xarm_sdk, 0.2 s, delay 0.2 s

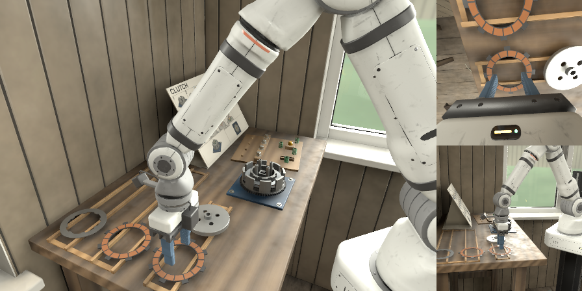R 463 -234 43, 0 0 -100, -71 -71 0, 52. Base. Camera 540 220 507, -31 -84 -44, -94 34 1
arm.set_servo_cartesian([462.5, -233.6, 43.4, -180.0, -0.2, -45.0])
arm.set_gripper_position(399)
base.move(0.0, 0.0, 0.0)

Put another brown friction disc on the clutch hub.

arm.set_servo_cartesian([462.8, -233.6, 37.0, -179.9, -0.3, -45.5])
